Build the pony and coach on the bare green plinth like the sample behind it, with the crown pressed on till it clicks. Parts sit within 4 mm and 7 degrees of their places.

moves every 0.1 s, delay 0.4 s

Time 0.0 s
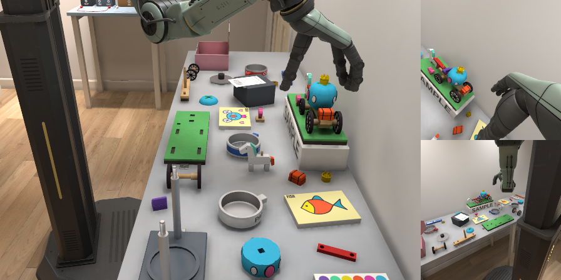C530 R559574447500600500598500518115t519487648i527625649m505626650r484626645e474551492

hold
B496500500
B487500500
B475500500
B464500500
B455500500
B449500500
B446500500
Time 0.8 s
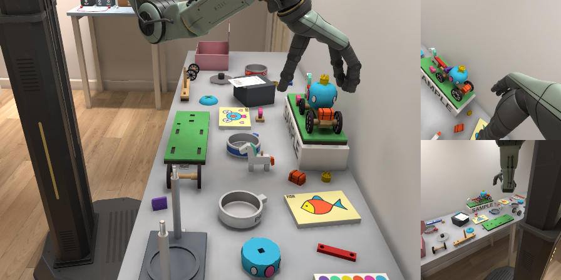C530 R556575447499600500598501518115t519487648i527625649m505626650r484626645e472551492

B446500500
B450500500
B456500499
B465500499
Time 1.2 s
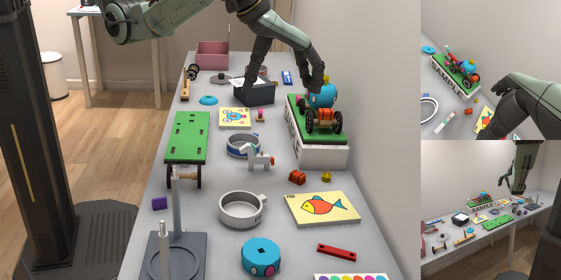C530 R535574443500600500598500518115t519487648i527625649m505626650r484626645e453551488

B476500500
B489500500
hold
hold
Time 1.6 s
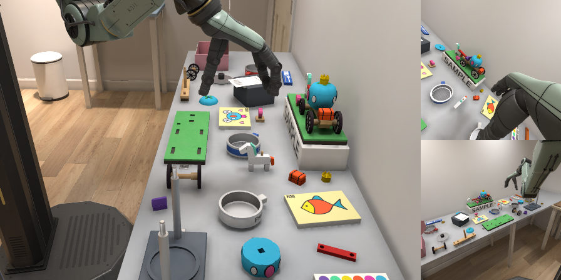C530 R516574440500600500598500517115t519487648i527625649m505626650r484626645e431551484

hold
hold
hold
hold
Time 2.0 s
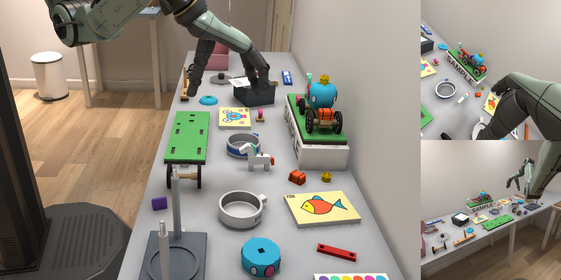C530 R510574438500600500598500517115t519487648i527625649m505626650r484626645e425551483

hold
hold
hold
Ri501500500m501500500r500485501
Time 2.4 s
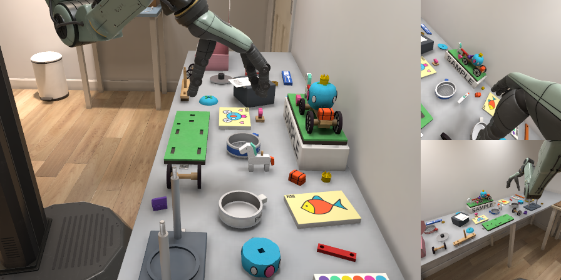C530 R510574438500600500598500517115t519487648i527625649m505626650r484626645e425551483

Ri502500500m502500500r500454492
Ri503500500m502500500r502429461
Rm502500500r503443442
Rr503474451
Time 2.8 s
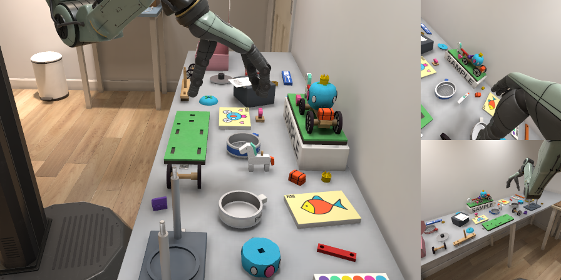C530 R510574438500600500598500517115t519487648i527625649m505626650r484626645e425551483

hold
Rr500499492
Rt500501500i500498501m500499500r500501494
R496504500t500504501i500493501m500496500r500501496
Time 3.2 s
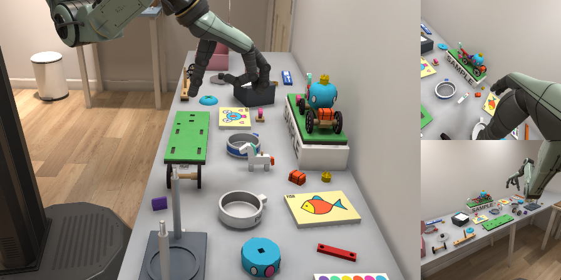C530 R510574438500600500598500517115t519487647i530625649m508626650r486549597e425551483

R491511501t500507501m500492500
R485523501500502500500t500508501i500496500m500490500
R481533501500504500500t500506500i500497499m500495500
R478540501500504500500t500501500i501500500m500499500
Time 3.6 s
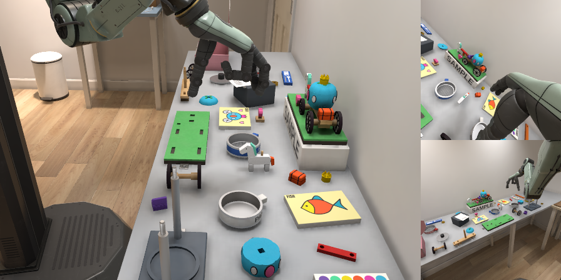C530 R510574438500600500598500517115t520487648i530625649m508626650r487548582e425551483

R477541502500505500500t500511501i500494501m500495500r500500498
R476542502500506500500t500502500i500498500m500498500r500500499
R476542502500505500500t500508501i500496500m500496500r500500499
R477541502500505500500t500496499i500501499m500501500r500500501
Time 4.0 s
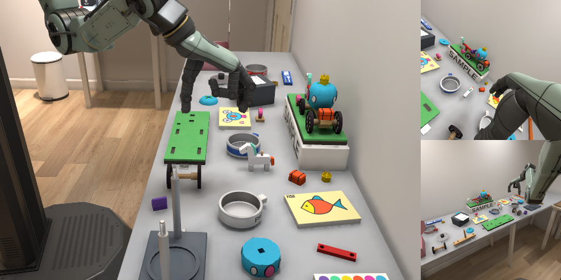C530 R503586439500600500599500514100t520497649i530616650m508616650r487549580e419557487

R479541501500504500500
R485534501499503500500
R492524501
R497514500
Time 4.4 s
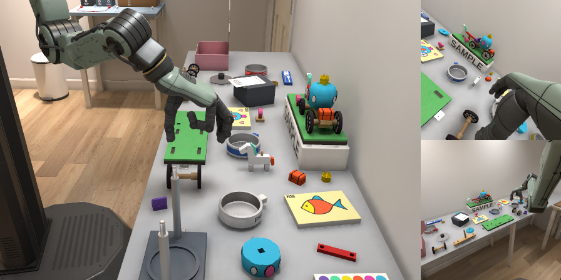C530 R494602439500600500600500507092t520502649i531613650m508613650r487549579e409566495

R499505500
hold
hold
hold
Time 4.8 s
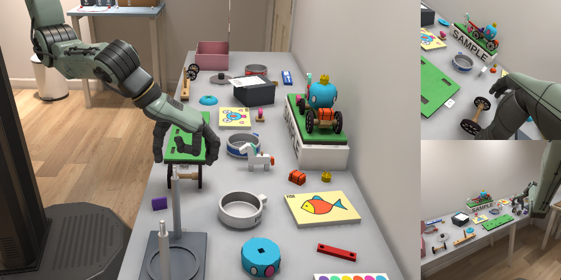C530 R487618440500600500600500502096t520498648i531614650m508614650r487549580e402570500

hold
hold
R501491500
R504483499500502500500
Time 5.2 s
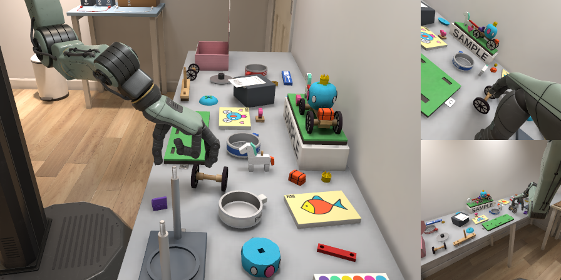C530 R487618440500600500600500502097t520498648i531614650m508614650r487549580e402570500

R518485498500505500500
R533494497501509501500
R543501496501512501500
R545505495500513500500
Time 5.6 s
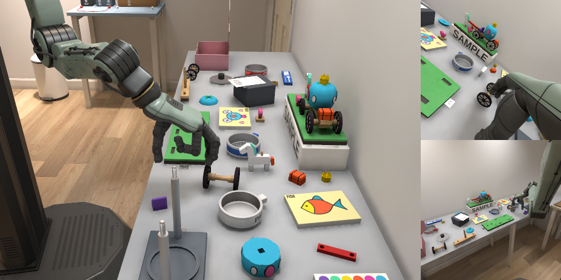C530 R487617440500600500600500502097t520498648i531614650m508614650r487549580e402570500

R533510497499510499500
R517514499499505499500
R505510500
hold
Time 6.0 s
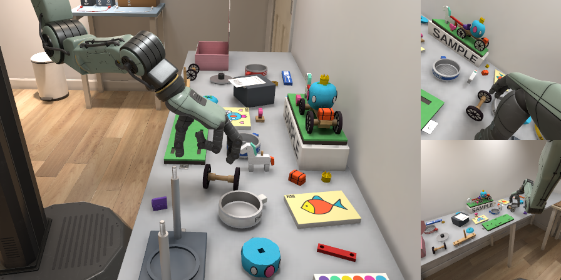C530 R502614438499600501599501487097t520498648i531614650m508614650r487549580e410566497

hold
R500506504
R501513508500500499500
R500520506
